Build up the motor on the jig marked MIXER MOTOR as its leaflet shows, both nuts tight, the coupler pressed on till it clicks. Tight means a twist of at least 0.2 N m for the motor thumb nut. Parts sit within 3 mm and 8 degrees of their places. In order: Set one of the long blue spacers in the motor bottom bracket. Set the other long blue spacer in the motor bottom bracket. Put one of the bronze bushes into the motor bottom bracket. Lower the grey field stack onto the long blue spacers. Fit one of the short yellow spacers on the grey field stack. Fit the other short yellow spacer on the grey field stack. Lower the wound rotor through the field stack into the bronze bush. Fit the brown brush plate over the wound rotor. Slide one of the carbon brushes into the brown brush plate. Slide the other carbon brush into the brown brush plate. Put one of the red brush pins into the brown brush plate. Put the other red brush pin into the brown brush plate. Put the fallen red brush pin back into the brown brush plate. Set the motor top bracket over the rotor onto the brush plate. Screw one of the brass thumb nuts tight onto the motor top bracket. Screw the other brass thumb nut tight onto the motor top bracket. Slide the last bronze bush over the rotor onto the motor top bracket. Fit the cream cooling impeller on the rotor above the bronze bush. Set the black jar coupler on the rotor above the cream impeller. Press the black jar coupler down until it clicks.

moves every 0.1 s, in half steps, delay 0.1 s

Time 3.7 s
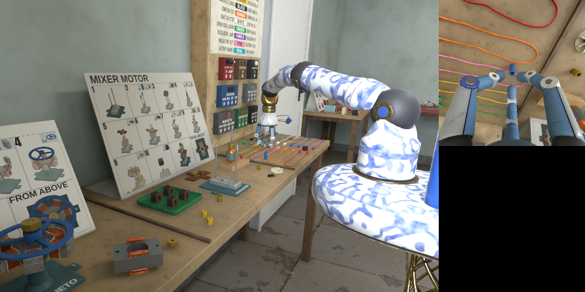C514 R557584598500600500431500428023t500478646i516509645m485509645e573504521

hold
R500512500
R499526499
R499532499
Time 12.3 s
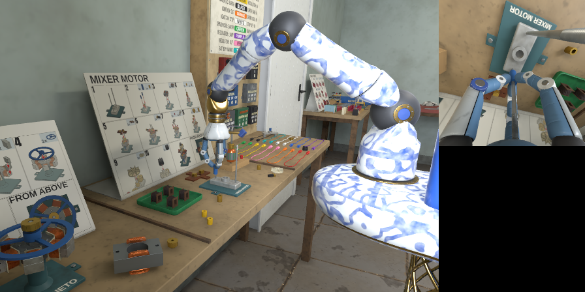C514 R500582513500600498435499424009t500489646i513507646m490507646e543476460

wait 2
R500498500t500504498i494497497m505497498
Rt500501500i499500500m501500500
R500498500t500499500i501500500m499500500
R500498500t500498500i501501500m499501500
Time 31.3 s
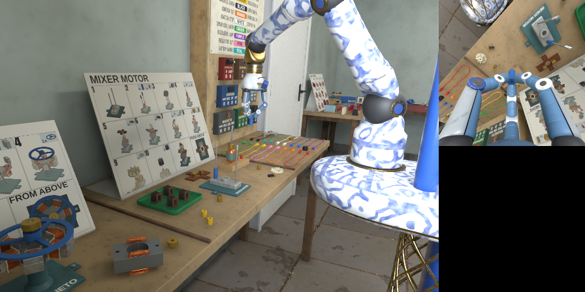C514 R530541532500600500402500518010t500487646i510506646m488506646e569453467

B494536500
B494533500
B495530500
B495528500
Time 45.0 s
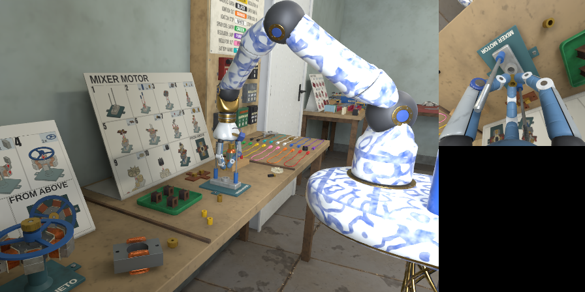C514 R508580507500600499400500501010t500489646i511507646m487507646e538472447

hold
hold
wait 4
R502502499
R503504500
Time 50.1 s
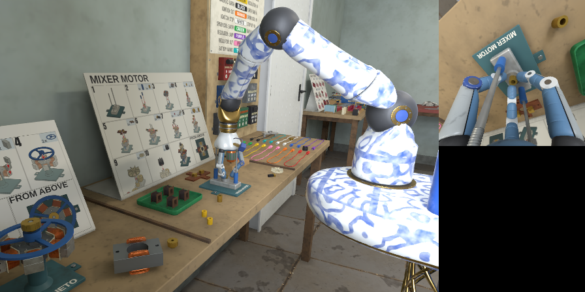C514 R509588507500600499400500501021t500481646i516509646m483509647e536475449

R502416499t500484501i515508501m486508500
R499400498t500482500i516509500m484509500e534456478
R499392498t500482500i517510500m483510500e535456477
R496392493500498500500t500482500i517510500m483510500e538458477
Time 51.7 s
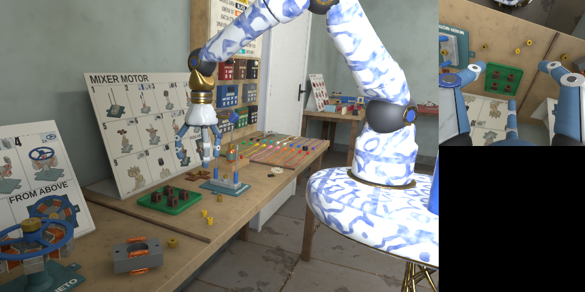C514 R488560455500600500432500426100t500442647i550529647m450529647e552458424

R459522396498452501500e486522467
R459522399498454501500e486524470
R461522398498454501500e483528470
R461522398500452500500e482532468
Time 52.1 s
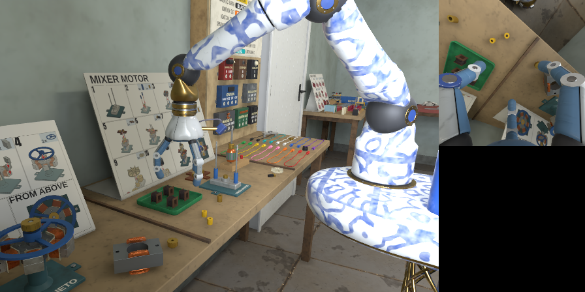C514 R479565433501600500462500408100t500442647i550529647m450529647e549464416

R461522398500452500500e480536470
R461522398498454501500e479540471
R461524398498454501500e477546472
R462524399498452501500e476552473
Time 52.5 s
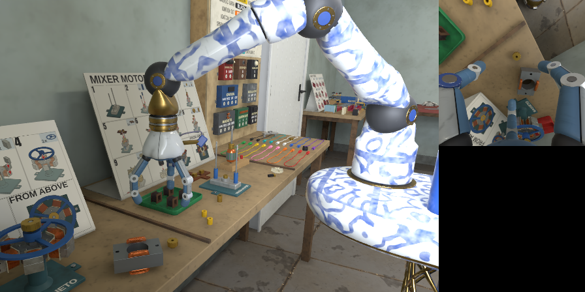C514 R471570411501600500496500400100t500442647i550529647m450529647e545472409

R463532407498454501500
R467540418498460501500
R478544448500470503500
R490542475500482503500
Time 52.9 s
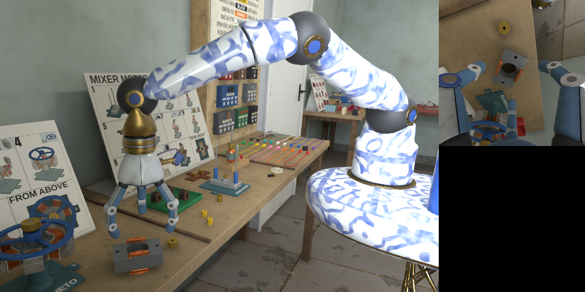C514 R463577392501600501528500404100t500442647i550529647m450529647e538484404

R496526493498492501500
hold
hold
hold
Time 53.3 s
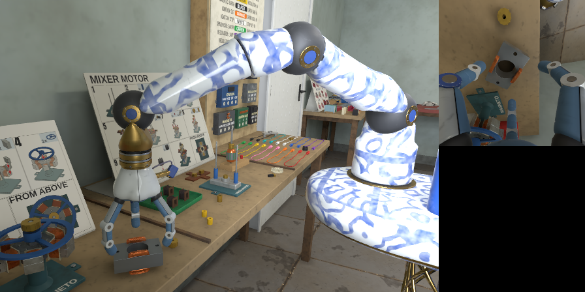C514 R462582390500600500533500406100t500442647i550529647m450529647e536489403

hold
R500500500
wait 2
R498516501
R497534503
R497544503
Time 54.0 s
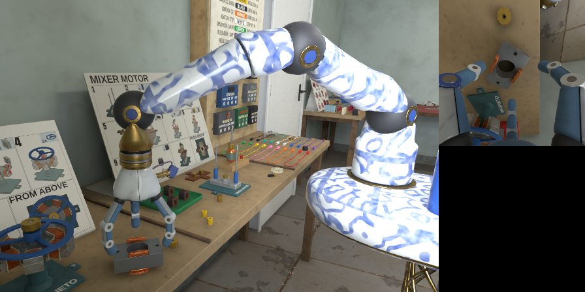C514 R462583390500600500533500406100t500442647i550529647m450529647e536490403

R498542501
R500532500
R500524500
hold
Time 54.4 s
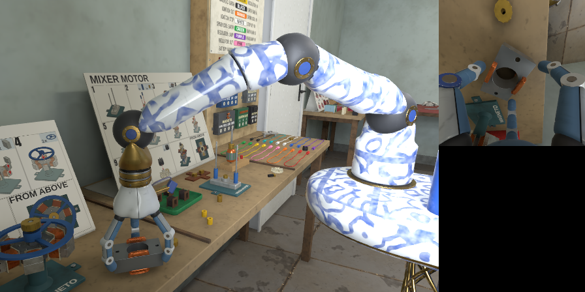C514 R462592391500600500533500406100t500442647i550529647m450529647e534494403

hold
R501500502
hold
R500500500t500504500i498499500m502499500
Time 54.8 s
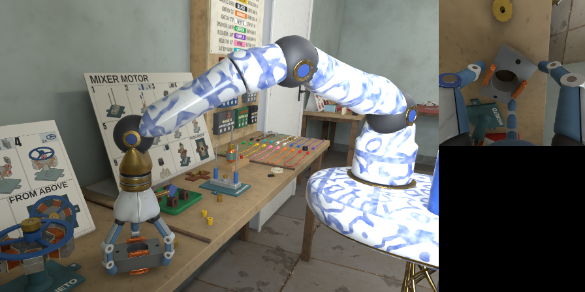C514 R462593391500600500533500406100t500442647i550529647m450529647e534495403

Rt500510500i493496500m507496500
Rt500513500i490494500m510494500
Rt500509500i490494500m510494500
Rt500494500i490494500m510494500
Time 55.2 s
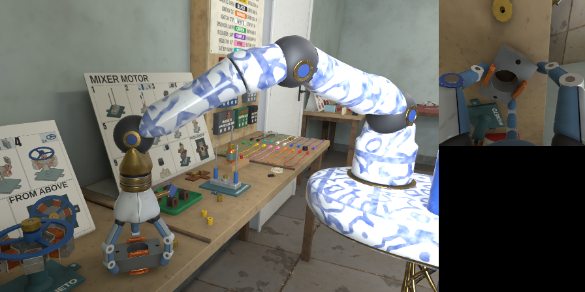C514 R462593391500600500533500406087t500450647i545526647m455526647e534495403

Ri501500500m510494500
Ri502501500m510494500
Rt500509499i491495498m508495498
Rt500527496i471483491m524485491
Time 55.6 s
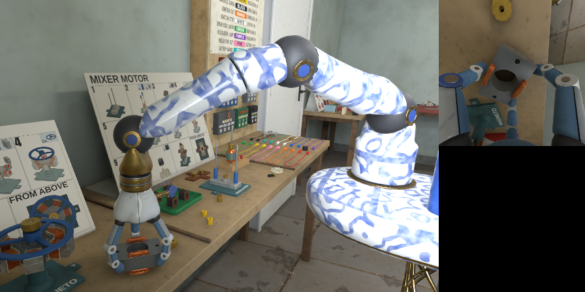C514 R462593390500600500533500406080t500445647i541524647m464522647e534495403

Rt500540489i456475478m538476478
Rt500541487i461474477m538474476
Rt500546483i470472480m531472478
Ri477475482m524475481
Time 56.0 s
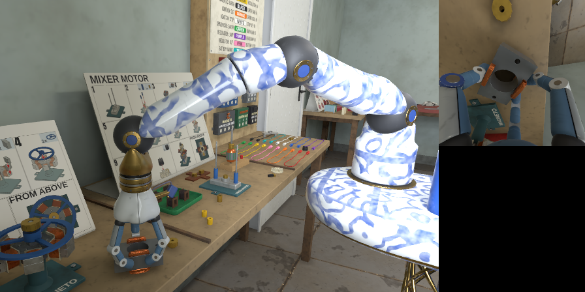C514 R462593391500600500533500406050t500451646i514520640m486520641e534495403

Rt500545484i480475484m519475484
hold
hold
R501472504498506501500
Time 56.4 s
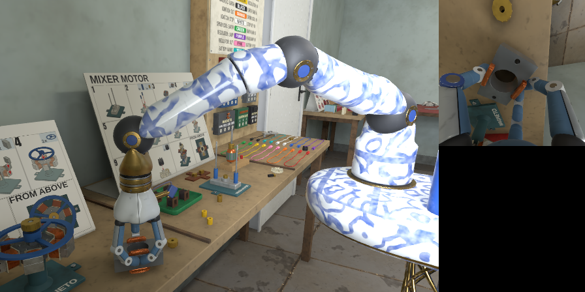C514 R462594391500600500533500406045t500451646i508520639m493520639e534495403

R506444511498514501500
R517418525498526501500e528438500
R531406544500536500500
R541406560500540500500
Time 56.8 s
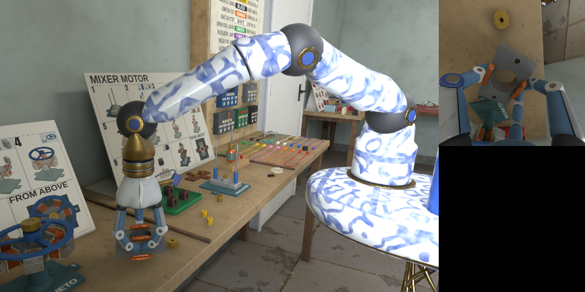C514 R463585393500600499523500403045t500451646i508520639m493520639e537488404

R546414569500542500500
R547418570502544499500
R547420570502544499500
R550420570502544499500e551440518
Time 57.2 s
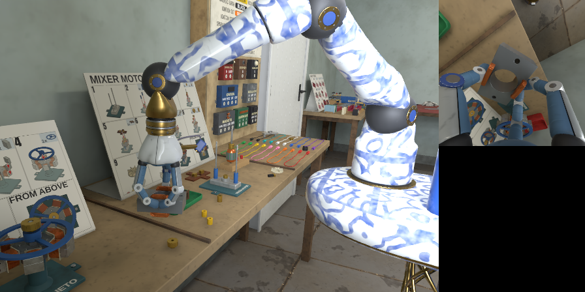C514 R472567407499600499492499400045t500451646i508520639m493520639e547470408

R550420570502542499500e551446518
R547422567502540499500
R542428564502538499500
R535442552502528499500
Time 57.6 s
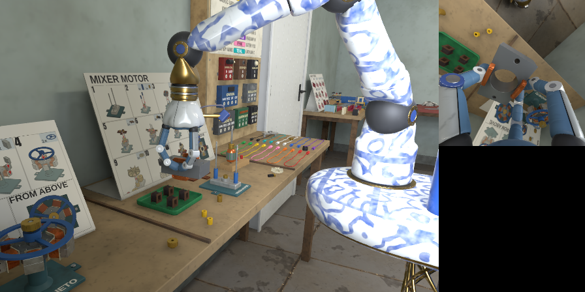C514 R482552421499600499462499407045t500451646i508520639m493520639e558458412

R525456537502516499500
R514474520502508499500
hold
hold
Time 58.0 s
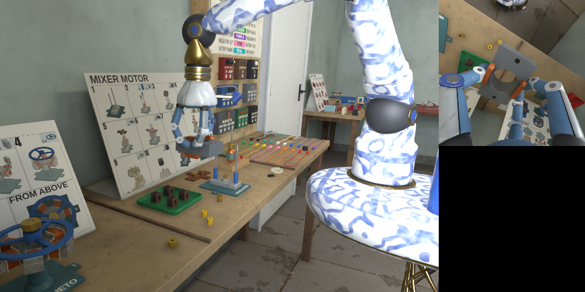C514 R488544429499600499449499414045t500451646i508520639m493520639e564453417

hold
hold
B502494500
B505484500
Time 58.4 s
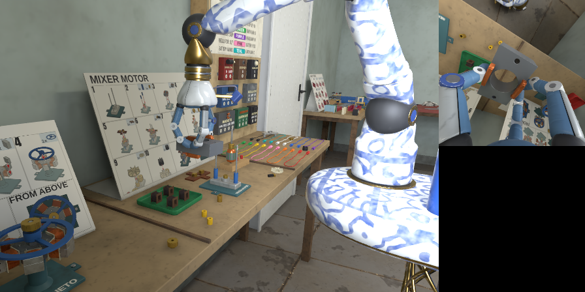C514 R488544429499600500449499414045t500451646i508520639m493520639e564453416

B508472500
B510462500
B513453500
R501494502 B516446500
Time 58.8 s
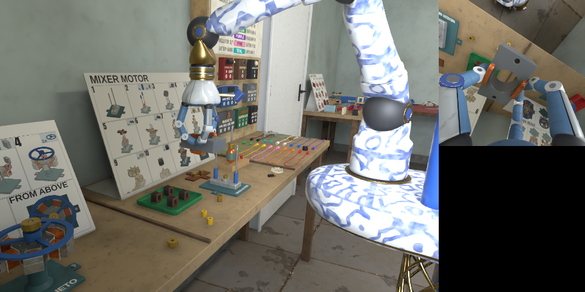C514 R490544437499600500449500414045t500451646i508520639m493520639e566453427

B517440500
B518437501
B518436501
B518437500
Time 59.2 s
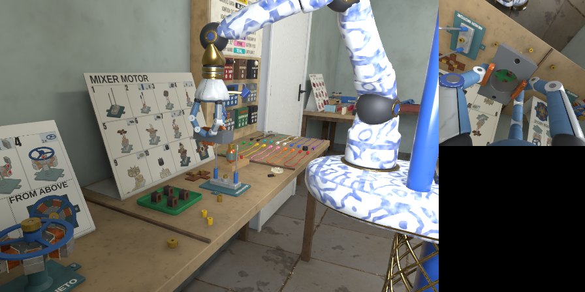C514 R496544461499600500449499414045t500451646i508520639m493520639e573453452

R500494500502500499500 B517440500
R503494500 B516446500
B514453500
B511461500
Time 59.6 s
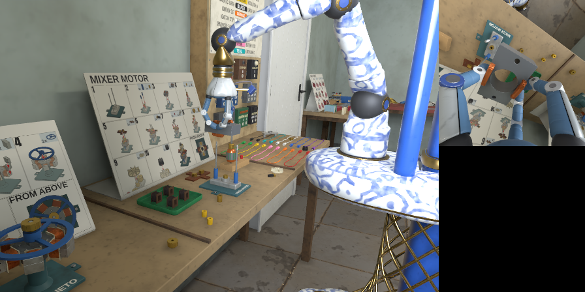C514 R503544491500600500449500414045t500451646i508520639m493520639e579453477

B508471501
R500494497 B505483501
hold
hold
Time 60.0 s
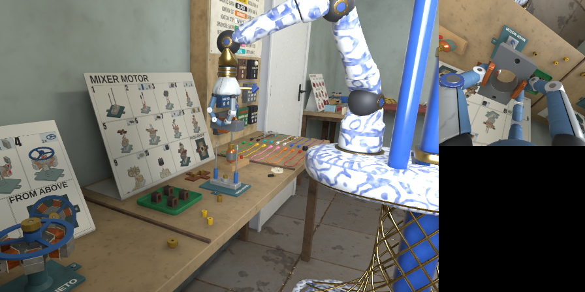C514 R507544504499600500449500414045t500451646i508520639m493520639e582453491

hold
hold
hold
hold
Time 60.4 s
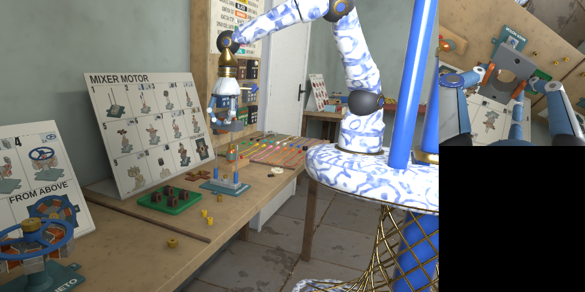C514 R506544503500600500449500414045t500451646i508520639m493520639e582453490

R504510505
R505526509500498497500
R503532507499498496500
R501526502
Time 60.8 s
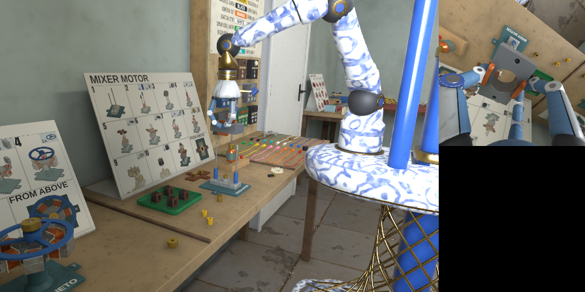C514 R507547504500600500450500414045t500451646i508520639m493520639e581454490

R503512500
hold
hold
hold
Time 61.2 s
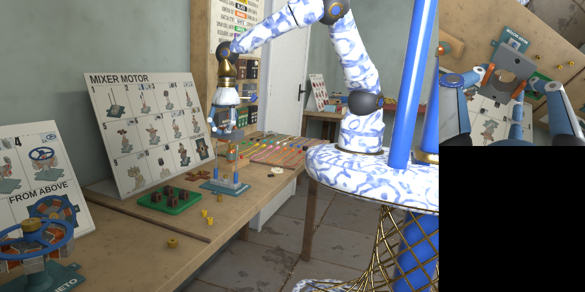C514 R507551504501600499450500413045t500451646i508520639m493520639e579455490

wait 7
R501496502502500499500
R500500500503500497500
R500504500505500496500
R500504497506500498500
R500504497
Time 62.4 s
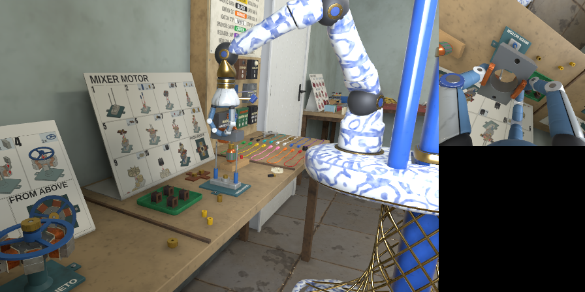C514 R507553504503600501450502414045t500451646i508520639m493520639e578456490

R500504500
R500504503502500499500
R501504502
R502504499
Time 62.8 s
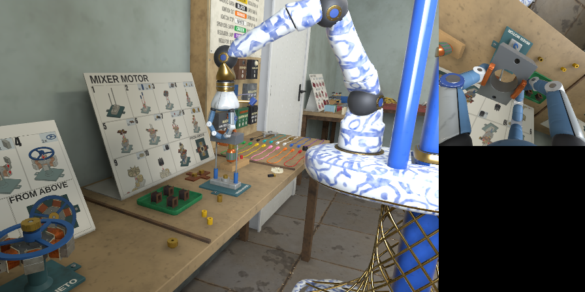C514 R507555504503600503450504414045t500451646i508520639m493520639e577457489

R502504499
R501504502
R501504502
R502502499
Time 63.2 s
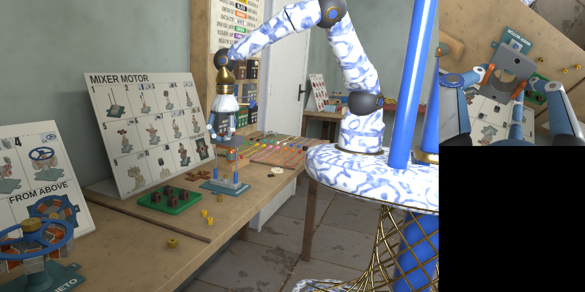C514 R507557504503600503450504414045t500451646i508520639m493520639e576458488

R502498499
hold
R501494502
hold
R500502500
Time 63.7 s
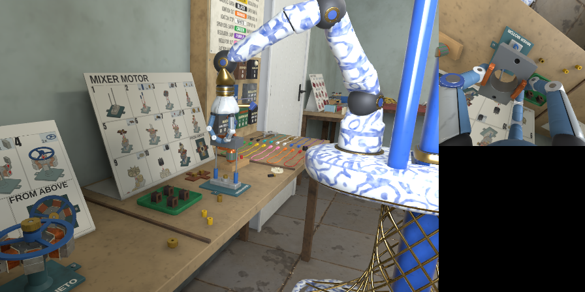C514 R507558504503600503450504414045t500451646i508520639m493520639e576458488

R500518500
R501538502e484518490
R501554502e477524488
R502562499e473528489
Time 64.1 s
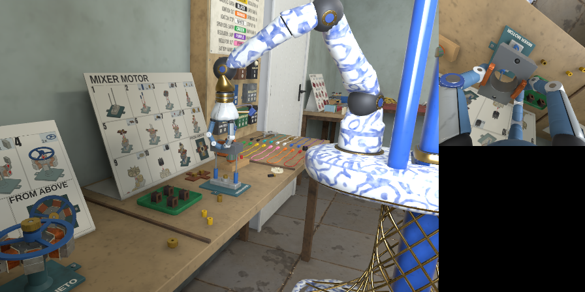C514 R507565504503600503450504414045t500451646i507520639m493520639e574460487

R500562500e472528491
R501552502
R503536500
R503518500
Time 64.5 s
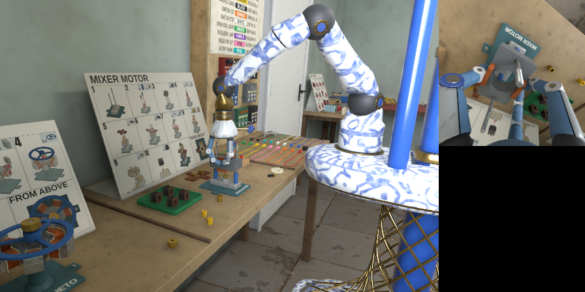C514 R507578504504600503450504414045t500451646i508520639m493520639e568466486

R500504500
R500496500
hold
hold
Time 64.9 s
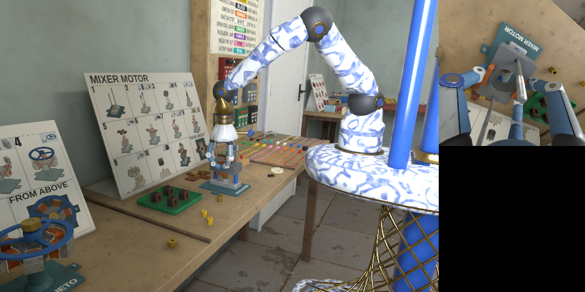C514 R507581504503600503450504414045t500451646i508520639m493520639e567467486

R500498500500500500500t500541487i484480487m515480487
R500500500t500524495i500490498m500490498
Rt500503500i524504507m475504507
Rt500495500i536511507m463511507
Rt500494500i541512505m458512505
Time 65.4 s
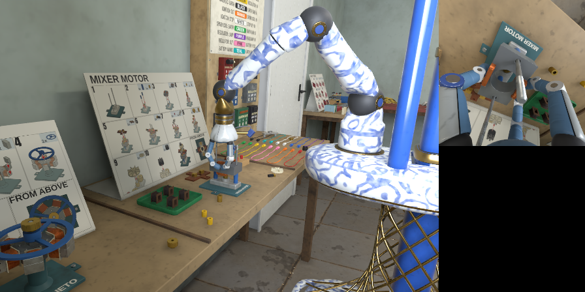C514 R507581504503600503450504414053t500451646i515523643m485523643e566467486

Rt500494500i535506500m465506500
Rt500497500i513500500m487500500
R503498500t500500501i501497500m499497500
R501482502t500501500i495497501
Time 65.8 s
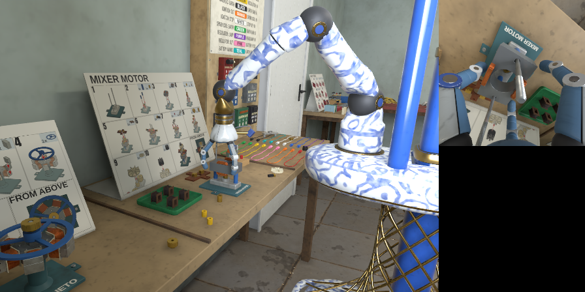C514 R507581504503600503450504414101t500445647i552529646m448529646e566468486

R500464500m504498500
R500452500i498499500
R500452500
R501468502
